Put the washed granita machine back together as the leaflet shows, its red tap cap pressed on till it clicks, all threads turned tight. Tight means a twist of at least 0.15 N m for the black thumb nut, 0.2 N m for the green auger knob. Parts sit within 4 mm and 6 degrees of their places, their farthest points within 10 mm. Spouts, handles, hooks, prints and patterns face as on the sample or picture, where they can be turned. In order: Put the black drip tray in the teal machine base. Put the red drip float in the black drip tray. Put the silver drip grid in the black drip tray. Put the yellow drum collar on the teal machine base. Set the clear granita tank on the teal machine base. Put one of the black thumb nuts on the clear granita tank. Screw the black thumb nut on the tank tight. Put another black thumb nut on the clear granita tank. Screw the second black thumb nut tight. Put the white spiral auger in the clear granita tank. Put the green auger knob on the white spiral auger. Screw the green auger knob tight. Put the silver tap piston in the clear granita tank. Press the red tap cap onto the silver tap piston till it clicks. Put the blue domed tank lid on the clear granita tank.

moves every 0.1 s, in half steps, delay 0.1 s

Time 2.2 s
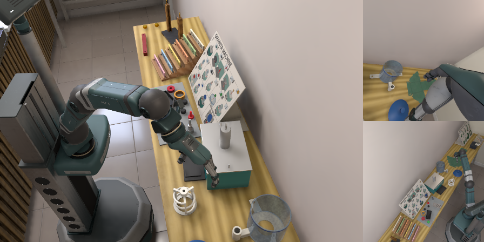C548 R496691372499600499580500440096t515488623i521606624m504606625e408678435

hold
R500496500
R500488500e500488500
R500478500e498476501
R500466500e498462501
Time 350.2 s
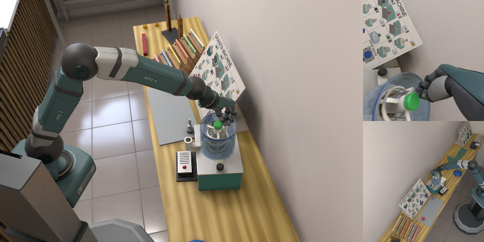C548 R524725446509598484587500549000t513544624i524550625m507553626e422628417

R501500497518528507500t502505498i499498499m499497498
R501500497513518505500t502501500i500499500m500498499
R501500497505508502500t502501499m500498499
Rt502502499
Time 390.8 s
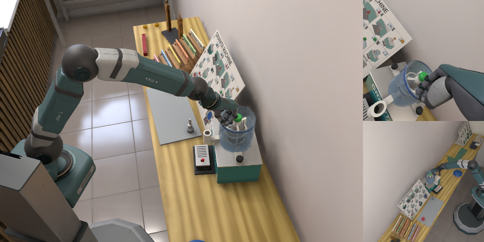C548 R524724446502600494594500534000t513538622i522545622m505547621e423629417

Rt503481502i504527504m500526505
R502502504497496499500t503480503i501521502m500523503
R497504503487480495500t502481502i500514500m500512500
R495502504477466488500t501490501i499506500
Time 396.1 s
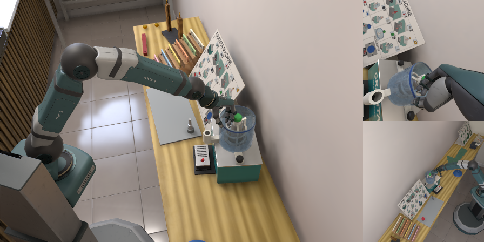C548 R525725447512598482585500552013t515525624i524555626m506552626e423629418

R503498497519530509500t501514497i499495497m500495497
R503498497518528507500t502528492i497489495m499489494
R501500497510516504500t504538484i496484492m498484490
Rt505536484
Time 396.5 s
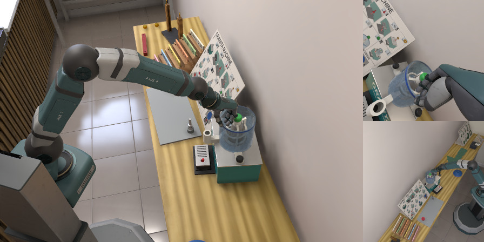C548 R524725447503600492593500536004t514530624i523549623m506547623e423629417

Rt505529488i498493497m498491495
R505504502500500500500t505526488i498492497m499491495
Rt505527487i498491496
Rt502506500i504504502m500502502
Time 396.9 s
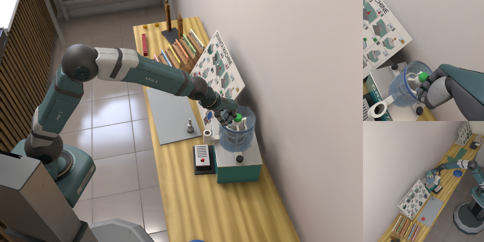C548 R524724447502600494594500534000t513537623i519545623m506543622e423629417

Rt504520493i501498498m500497498
Rt506532485i497494496m499490494
Rt506534483i497491494m499489492
Rt504521491i500501499m499499497
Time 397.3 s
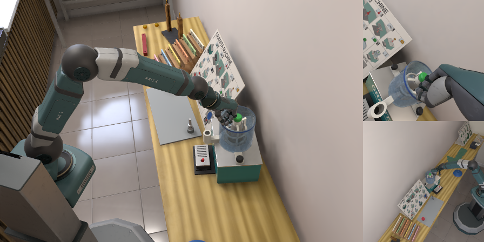C548 R524724446502600494594500534000t514538623i522545622m506544622e423629417

R505504502t502497499i502515503m500514502
Rt502482501i502527504m500526504
R506504504497496497500t502478501i502519502m500522503
R500504504487480495500t501478502i501516501m500519502
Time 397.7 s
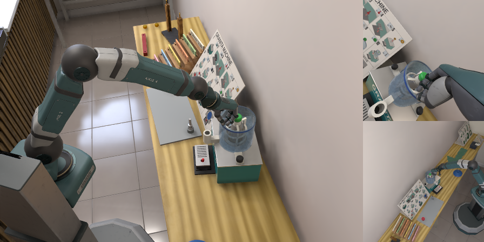C548 R525724446502600494594500534006t515536623i524558625m506555624e423629417

R495504504477464488500t501483501i500507500
R495500504471456484500t500496500m501506500
R497502508473458483500t499511500i499494500m501497500
R499504507482474488500t499510500i500494500
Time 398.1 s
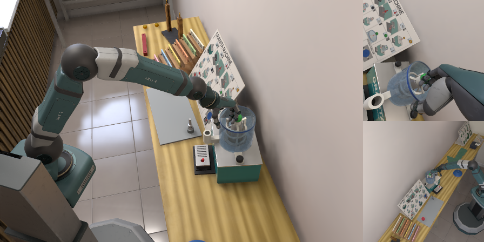C548 R525724446514597480583499555042t516515624i524573626m505569624e422628418

R499506507i500494500
Rt500505500i500494500m501497501
Rt500504500i500494500m501497501
Rt500504500i500494500
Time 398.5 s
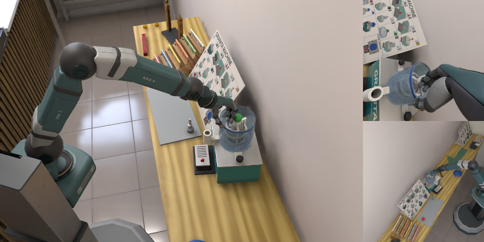C548 R525725447519595476579499561026t515524624i524566626m506564624e422628418

Rt500504500i500494500m500496500
Rt500499500i500494500m500495500
Rt500499500i500494500m500495500
Ri500494500m500495500
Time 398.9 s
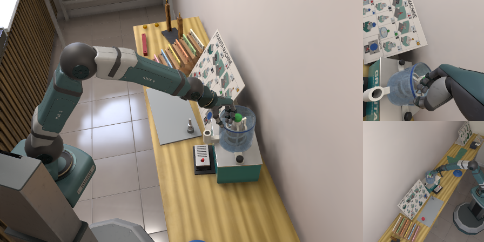C548 R525725447519595476579500561018t515527625i524559626m507560625e422628418

R502500499501502502500i500493500m500495500
R501500497508512508500m500495500
R503500497515524511500m500495500
R504498498520530511500t501509499i499496499m500498499
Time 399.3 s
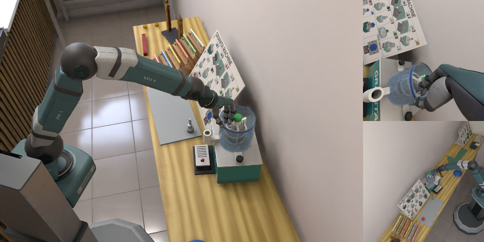C548 R525725447514597479582500557012t515526625i524551626m507553625e422629418

R504498498520530511500t502521494i497492496m499493496
R503498497519530509500t504534487i495485493m498488492
R504500498518526507500t505539482i495484491m498486491
R507498501510516504500t506535484i497489494m499491494
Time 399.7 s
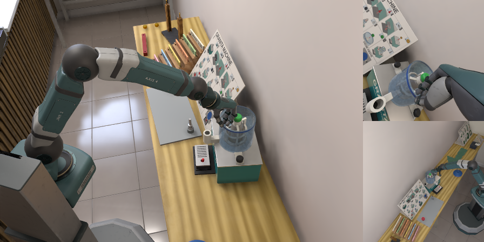C548 R524725446504599489591500540000t514532624i522543623m506546622e423629417

Rt505527488i498494497m498493497
Rt506528487i498493496m499492496
Rt506529486i497491495m499491495
Rt507529485
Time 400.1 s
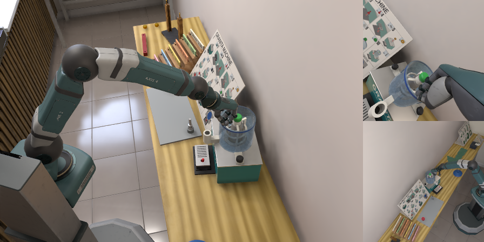C548 R524724447502600494594501534000t513538622i521540622m506545621e423629417

Rt507530485
hold
Rt506527487i497492496m499492495
Rt505523489i498495497m499495497
Rt504512494i502504501m500505500
R504502500t502493500i505520504m500516503
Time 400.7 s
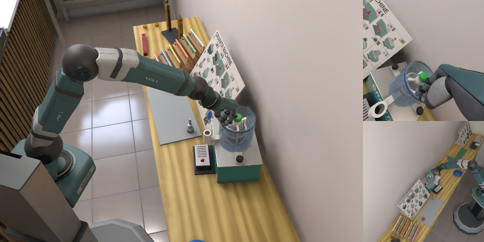C548 R524724447502600494594501534000t512538622i521541622m505545621e423629417

Rt502482502i506534505m500527505
R503500503498496496500t501479502i503527503m500523504
R497502503488480492500t501480502i501518500m501517502
R495502504477464488500i498507499m501507500
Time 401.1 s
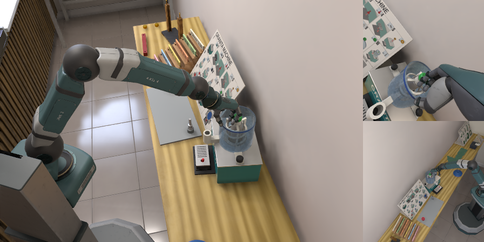C548 R525725447503600492593500536033t514522624i526570627m505570626e423629417

R496502506471456484500t501498500
R497504508471458484500t500509501i498494500m501497501
R497504508481474491500t500508501i499494500m501497501
R499506507i499494500m501497501
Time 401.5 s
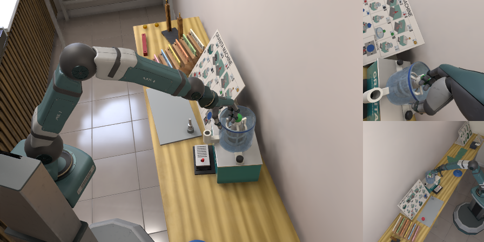C548 R525724446519595477580499561033t514521624i524570626m505568625e422628418

R500506504498498501500t501506500i499493500m501495500
Rt501505500i500494500m501495500
Rt501506500i500493500m501496500
Rt500505500i500493500m500495500
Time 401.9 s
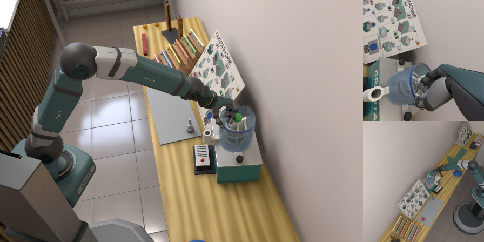C548 R525725447519595476579500561022t515526625i524563626m506562625e422628418

Rt500500499i500493500m500495500
Rt500500499i500493499m500495500
Ri500493499m500495500
R500500500501502502500i500494500m500495500
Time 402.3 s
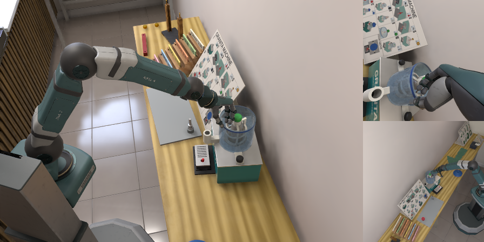C548 R525725447519595476579500561015t515526624i524555626m506557625e422628418

R501500497509512505500i500496500m500495500
R503500497515524511500t501506499i499499499m500499499
R504500498520530511500t502519495i498492496m499493496
R504498498520530511500t503532489i496487494m499487493
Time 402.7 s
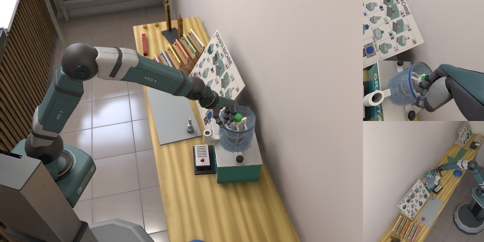C548 R525725447510598483587500550008t514528624i523550624m506552624e423629418

R504498498519530509500t505538483i496484492m498484491
R506498499518526507500t506534485i497490495m499490494
R506504499510516504500t505526488i498493497m499492496
Rt506527487m499492495
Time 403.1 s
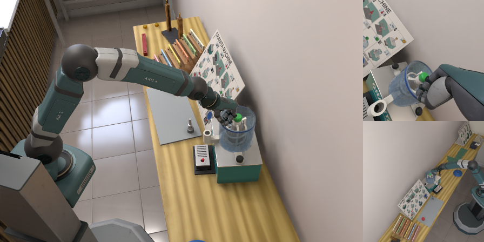C548 R524724446502600493594500534000t513538622i522541621m505544621e423629417

Rt502500501i502508503m501506503
Rt504514496i499502501m501500500
Rt506527488i497496497m500493496
R503506503500500500500t507534483i496489494m499488493
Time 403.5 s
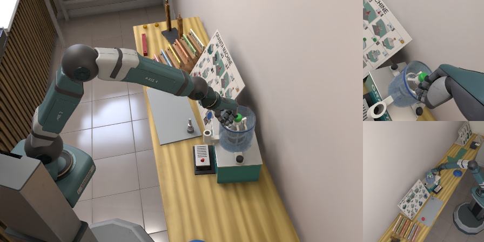C548 R524724446502600494594500534000t513538623i523545623m506547622e423629417

Ri497489493
Rt507531483i497490494
Rt507530484i498491495m499492495
R506504504t505518491i501502499m500502499
Rt504495499i504519503m500519503
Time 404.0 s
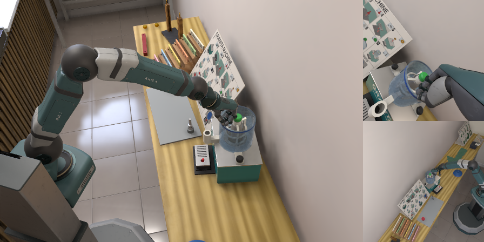C548 R524724446502600494594500534000t513539623i522544622m506545622e423629417

R506502504t503480501i504528504m500527504
R504502505497496499500t503478502i503522503m500521504
R500504504487480495500t502478502i500516501m500516502
R495502504477464488500m500507500
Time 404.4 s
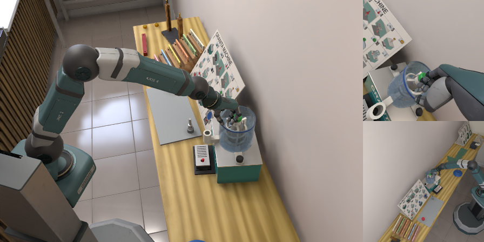C548 R525724447502600493594500535027t516526623i525568626m506568625e423629417

R495502504471456484500t500498500i499504500
R497502508473458483500t499509500i499494499m501497500
R497504508482474488500t499508501i500494500
R499506507i500494500
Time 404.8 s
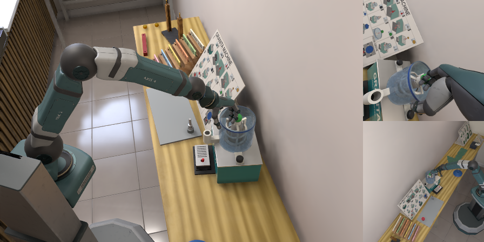C548 R525724446516596478582499558039t516517624i524573626m505569624e422628418

Rt499504500i500495500m501496500
Rt500505500i499494500m501497501
Rt500505500i499494500m500497501
Rt500505500i500494500m500496501
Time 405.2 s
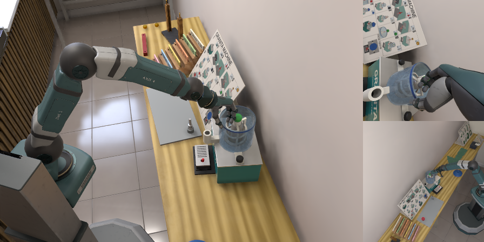C548 R525725447519595476579499561025t515524624i524565626m506563625e422628418

Rt500505500i500494500m500495500
Rt500500499i500494500m500494500
Rt500499500i500494500m500494500
Rt500498500i500507500m500511500
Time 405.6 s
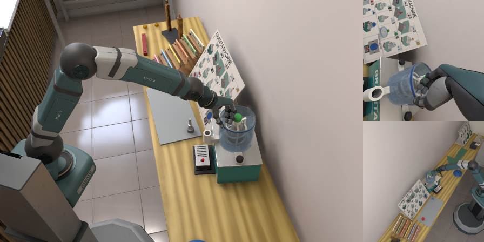C548 R525725447519595476579500561016t515527625i524558626m506558625e422628418

Rt500493500i500515500m500517500
Rt500493500
Rt500495499i500511499m500511500
Rt500499500m500511501
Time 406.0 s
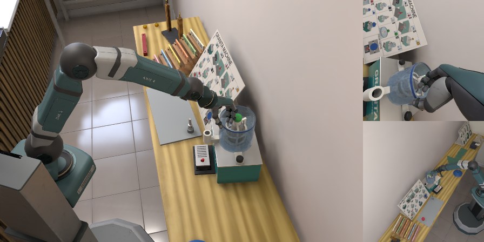C548 R524725447519595476579499561033t515520625i524570626m506566624e422628418

R503502503m500511501
Ri500501500m500513502
Rm500513502
Rm501514503
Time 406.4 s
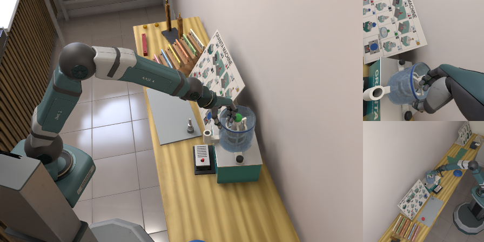C548 R524725447519595476579499561035t515520624i524573625m506568623e421628418

Rm501514503
Rm501515503
hold
hold
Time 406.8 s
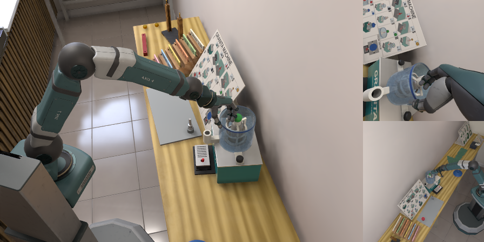C548 R524724447520595477579499561038t515520625i524573625m506573625e421628418

R507504501504506500500
R510502502512512497500m501511502
R512498503521520493500
R514494503527524491500
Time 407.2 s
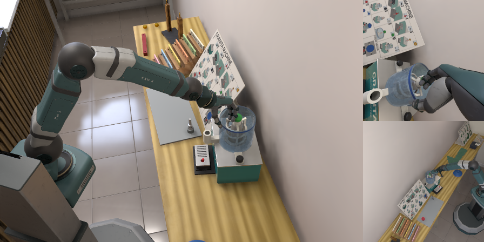C548 R525724447520596480581495558038t515520625i524573625m506574625e421627418

R513494501525522492500
R514492503520516491500
R510490504513510495500
Ri500503501
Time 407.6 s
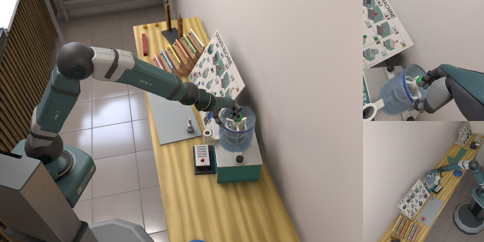C548 R527723447524597492588482543039t515520625i524571625m507577626e420627417

R503502503500500500500i500503501m500504501
Ri500504501m500503501
Rm500502501
Ri500505501m501501501
